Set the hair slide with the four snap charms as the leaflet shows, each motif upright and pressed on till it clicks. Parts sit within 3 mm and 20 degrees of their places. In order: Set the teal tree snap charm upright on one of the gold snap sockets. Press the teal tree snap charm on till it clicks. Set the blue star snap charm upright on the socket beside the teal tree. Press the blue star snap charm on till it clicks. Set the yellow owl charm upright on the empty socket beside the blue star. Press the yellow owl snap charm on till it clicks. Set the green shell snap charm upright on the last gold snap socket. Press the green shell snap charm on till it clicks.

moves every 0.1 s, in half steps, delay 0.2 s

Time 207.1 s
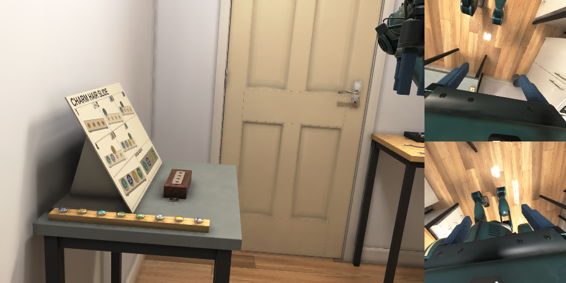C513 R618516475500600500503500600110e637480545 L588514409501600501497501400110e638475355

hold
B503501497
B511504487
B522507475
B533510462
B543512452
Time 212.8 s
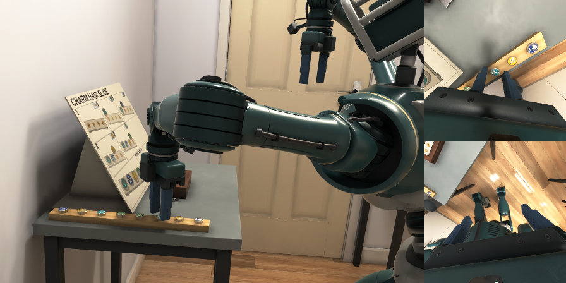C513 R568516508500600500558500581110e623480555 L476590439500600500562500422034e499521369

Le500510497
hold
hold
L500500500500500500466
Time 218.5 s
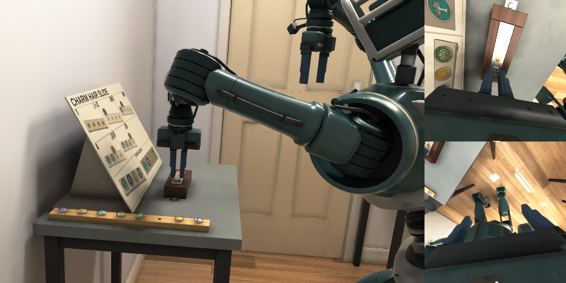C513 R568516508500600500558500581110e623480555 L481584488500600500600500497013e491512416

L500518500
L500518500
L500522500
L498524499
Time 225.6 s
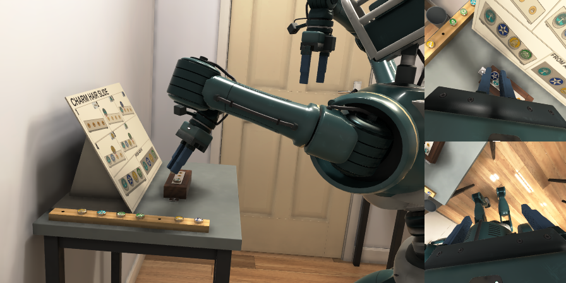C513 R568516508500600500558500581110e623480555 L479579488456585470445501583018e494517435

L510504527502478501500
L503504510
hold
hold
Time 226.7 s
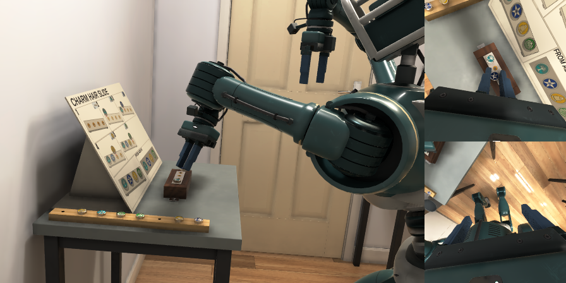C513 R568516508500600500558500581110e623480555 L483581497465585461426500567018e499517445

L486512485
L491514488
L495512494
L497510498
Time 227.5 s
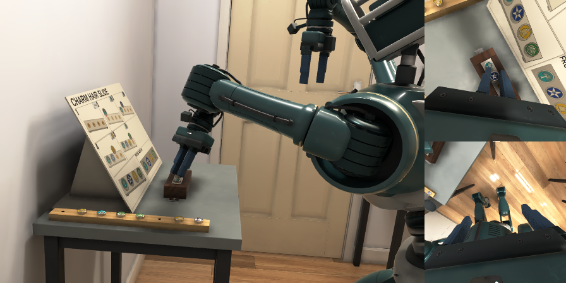C513 R568516508500600500558500581110e623480555 L479585493465585461426501567018e497520442

hold
hold
L500502500500498500510
L500502500500498500509
L500502500
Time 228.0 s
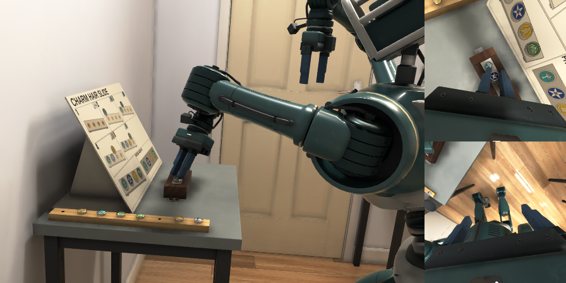C513 R568516508500600500558500581110e623480555 L479585493465585461426500567018e497520443

hold
L500494500
L500486500
L502486501514494491500
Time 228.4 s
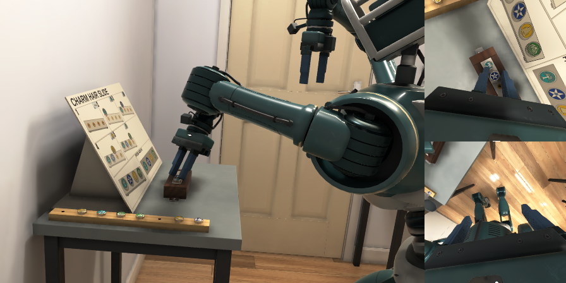C513 R568516508500600500558500581110e623480555 L479585493465585460425500567027e497520443

L503494502536480472500
L505500504552472459500
L505502506561468458500
L504500505550474470486
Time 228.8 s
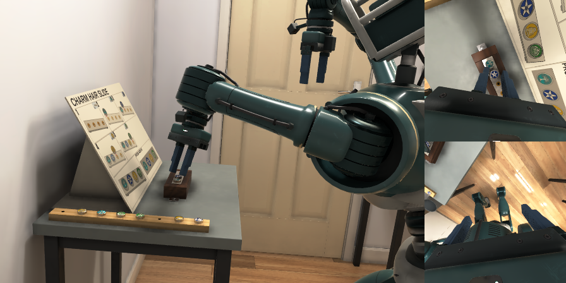C513 R568516508500600500558500581110e623480555 L480584494485597479418500557027e492521432

L500498503525488486500
hold
hold
L500504500
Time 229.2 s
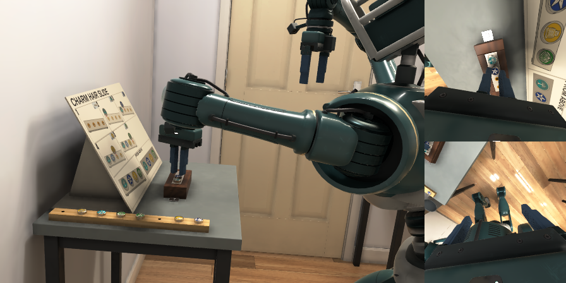C513 R568516508500600500558500581110e623480555 L481584494500600500412499547013e489524420

L500510500
L500516500
L500518500
L500516500
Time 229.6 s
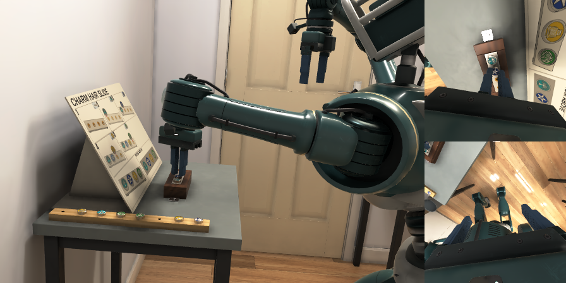C513 R568516508500600500558500581110e623480555 L481585494500600500412500547013e489525420

L498522499
L498524499
hold
hold
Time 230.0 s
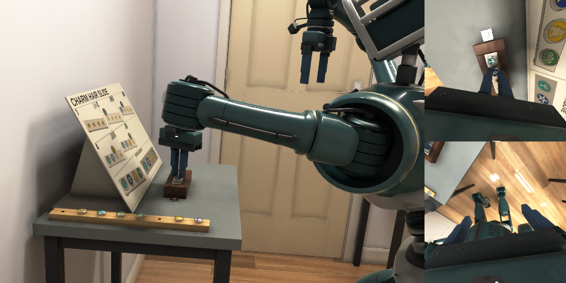C513 R568516508500600500558500581110e623480555 L481586495499600501412499547014e489525420

hold
L498502499498500499500
L500482497498502499500
L501470488500514500500
L502470477500528500521
L504480461500546500500
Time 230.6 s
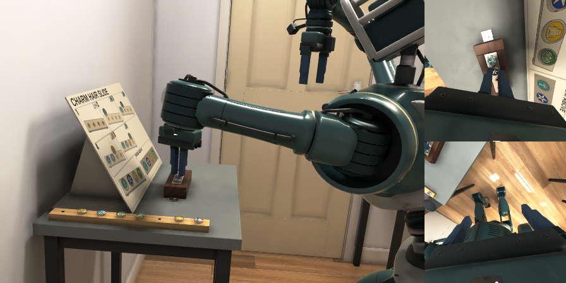C513 R568516508500600500558500581110e623480555 L481583493500600500414500551013e489524419

L503488448500562500500
L506494438500576500500
L507498430500584500500e501498431
L506500428498586499500
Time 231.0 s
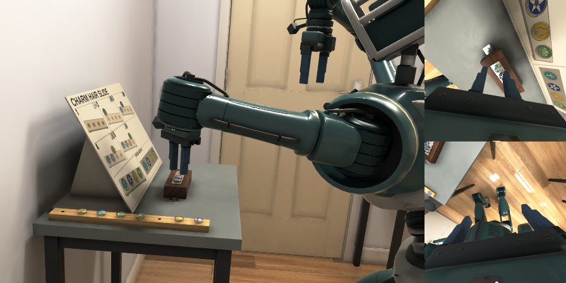C513 R568516508500600500558500581110e623480555 L482579483500600500444500583034e488524408

L508498429497586500500
L508500429499588502500
L506500428500588500500
L506502428498588499500
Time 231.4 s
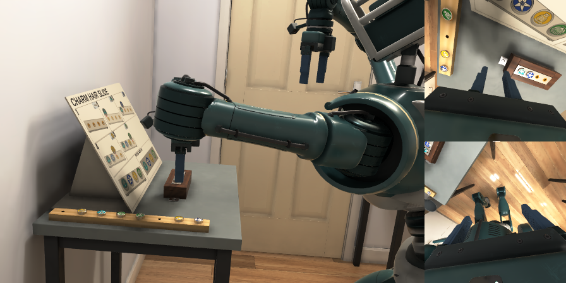C513 R568516508500600500558500581110e623480555 L484579467499600500507500600034e490525393

L508502429498588499500
L508504429498586499500
L507508430497584500500
L505514439499576502500e528508441
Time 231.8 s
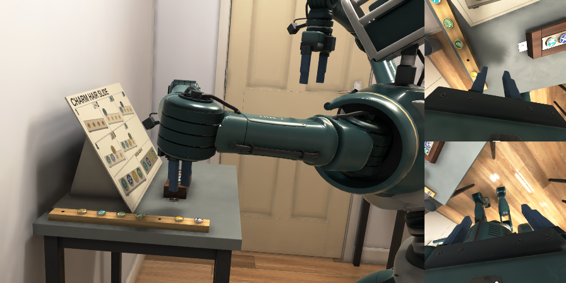C513 R568516508500600500558500581110e623480555 L485579453500600501560500580034e493527381

L505518449500564500500
L503518465498544499500
L501514478498526499500
L500508490
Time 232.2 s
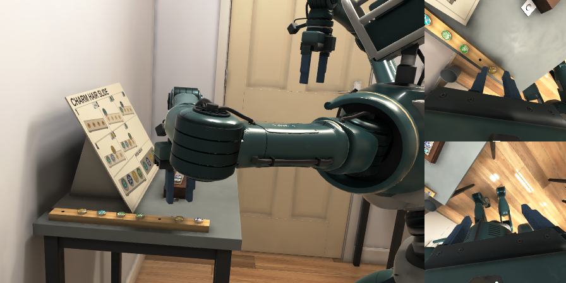C513 R568516508500600500558500581110e623480555 L486583440500600500593500536034e499530367

hold
L500500500500500500500
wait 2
L500508500
L501518498
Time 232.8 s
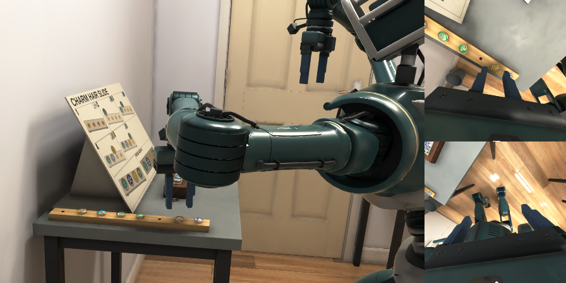C513 R568516508500600500558500581110e623480555 L487584439500600500595500531034e500531365

L502526497
L501526498
L501522498
L502516501
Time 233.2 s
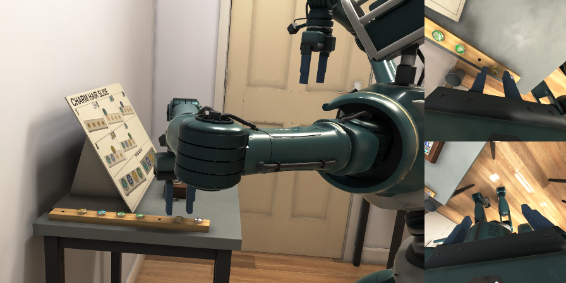C513 R568516508500600500558500581110e623480555 L487589439500600500595500532034e500532365

L500510500
L500506500
hold
hold
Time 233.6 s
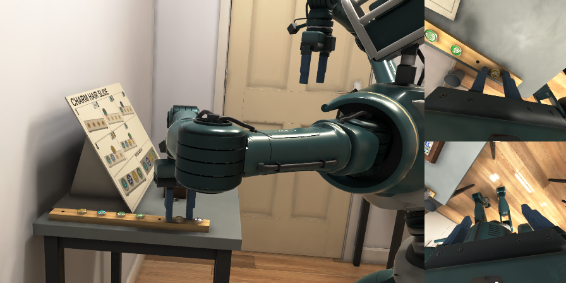C513 R568516508500600500558500581110e623480555 L487591439500600500595500532034e500533365

L500500500500500500466
hold
hold
hold
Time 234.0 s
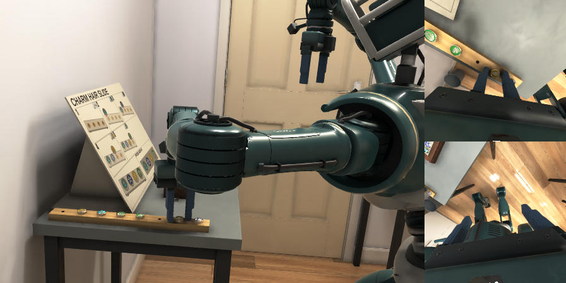C513 R568516508500600500558500581110e623480555 L487591439500600500595500532026e500533365

hold
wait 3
L500488500
L500474503
L498458516500504500500
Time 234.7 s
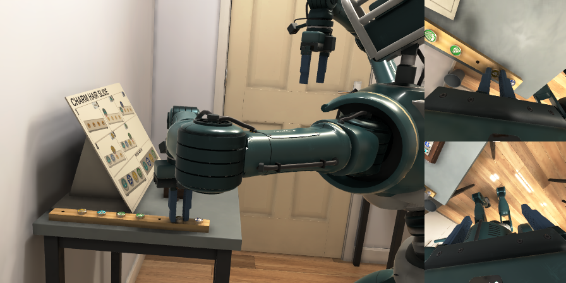C513 R568516508500600500558500581110e623480555 L487591439500600500595500532018e500533365

L497450535500506500500
L495460558498510499500
L492474581500514500500e463476577
L492486598500516500500e463474594
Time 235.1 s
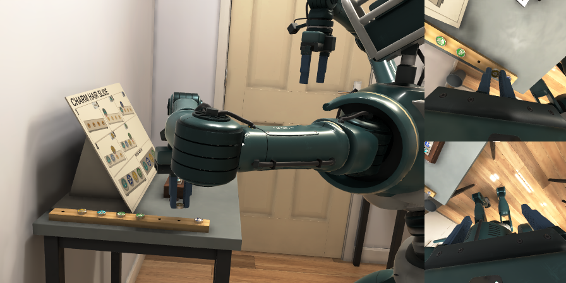C513 R568516508500600500558500581110e623480555 L486582444500600500596500529018e496530372

L492492606500518500500
L489496609502518501500
L489500609502518501500
L491502610502518501500
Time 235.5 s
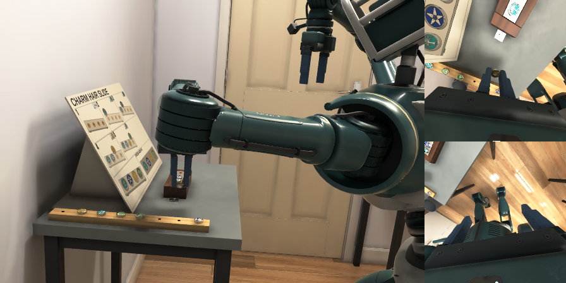C513 R568516508500600500558500581110e623480555 L484579465501600499599499516018e489525394

L491504607502518501500
L490508595502516501500
L492510578502514501500
L495510554502510501500
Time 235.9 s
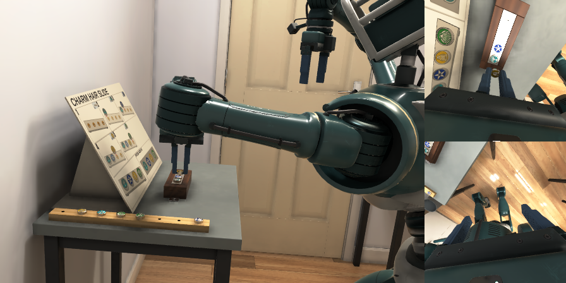C513 R568516508500600500558500581110e623480555 L482580489500600499600500503018e488525417

L496508532500506500500
L498504513
hold
L498500499
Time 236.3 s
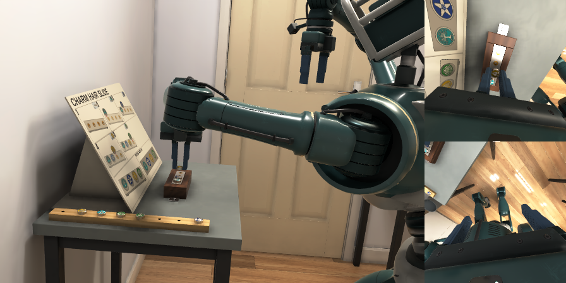C513 R568516508500600500558500581110e623480555 L481581499500600499600500496018e490527425

hold
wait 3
L501506506
L500512510
L500516510
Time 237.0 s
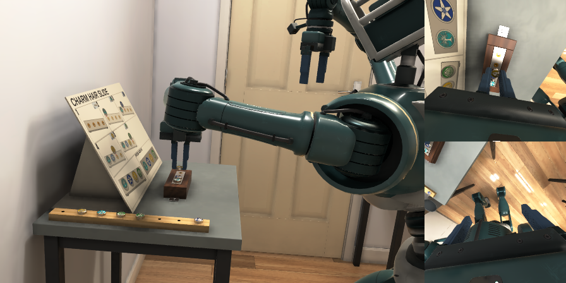C513 R568516508500600500558500581110e623480555 L481582499500600500600500496018e490527426

L500516507
L499514504502500501500
L499510502
L500510500
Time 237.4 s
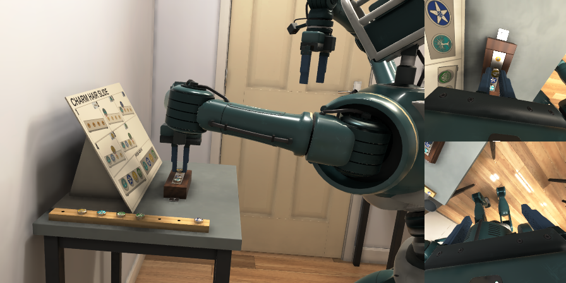C513 R568516508500600500558500581110e623480555 L481585501500600500600500496018e490528427

L500510500
hold
hold
L500502500500500500510
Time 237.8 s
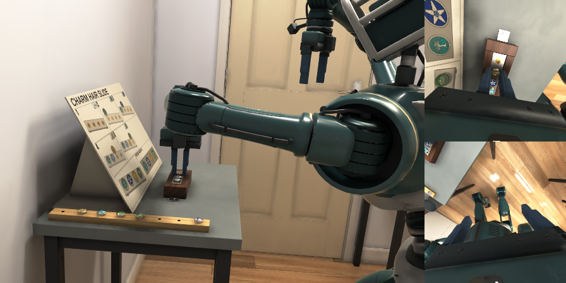C513 R568516508500600500558500581110e623480555 L481587501500600500600500496018e490529427

L500502500500500500509
hold
hold
L500494500
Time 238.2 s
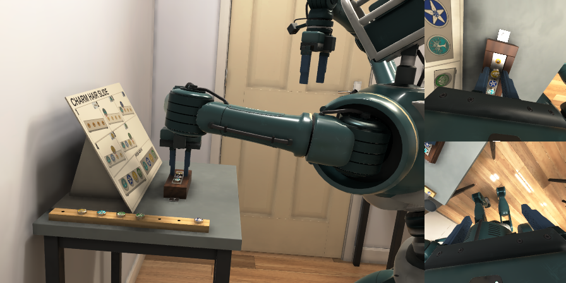C513 R568516508500600500558500581110e623480555 L481587501500600500600500496027e490529427

L500482500
L500478500500500500486
hold
hold
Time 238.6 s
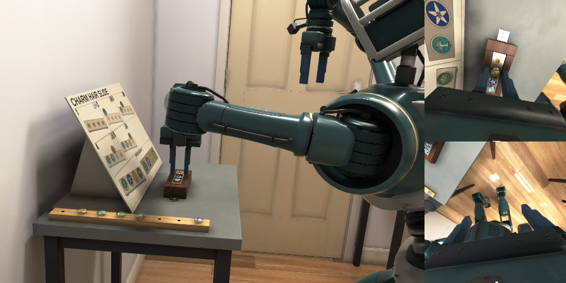C513 R568516508500600500558500581110e623480555 L481584501500600500600500496018e490528427

hold
L500502500
L500508500
L500516500
L500518500
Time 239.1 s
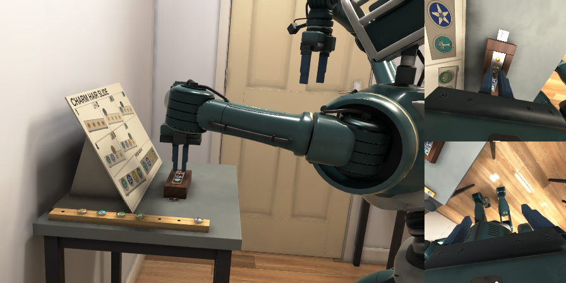C513 R568516508500600500558500581110e623480555 L481585501500600500600500496013e490528427

L500518500
L500522500
L500524500
hold
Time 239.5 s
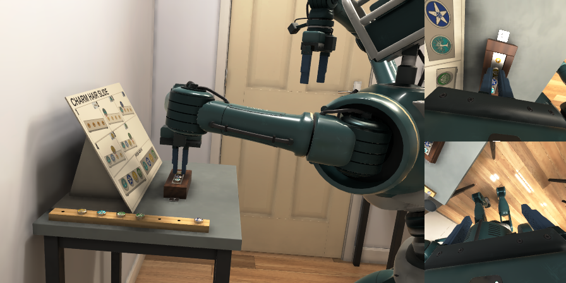C513 R568516508500600500558500581110e623480555 L481586501499600501600501496013e490529427

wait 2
L500502500
L500482497498502499500
L495470486500514500500
L487470471500530500521
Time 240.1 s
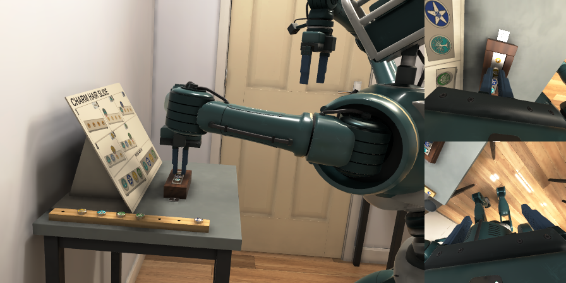C513 R568516508500600500558500581110e623481555 L481585501500600500600500496013e490528427

L478480449500552500500
L470488433500570500500
L465494420500584500500e492498427
L461498412498592499500e496498420
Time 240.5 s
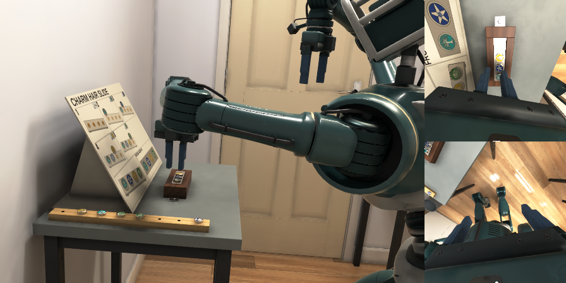C513 R568516508500600500558500581110e623480555 L476580491500600500592501460033e488527417

L459500408498596499500
L459500408500598500500
L461500407500598500500
L461500407497596500500
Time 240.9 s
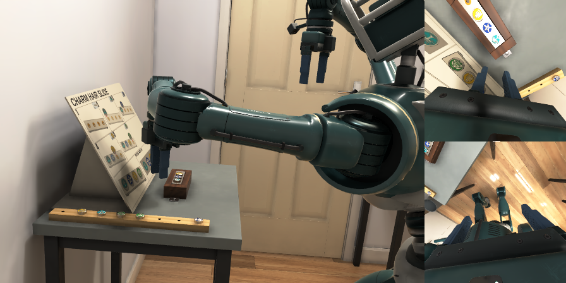C513 R568516508500600500558500581110e623480555 L468579471500600501543501410034e488528399

L460504409497596500500
L459508410498596499500
L465514420498586499500
L471518434500570500500
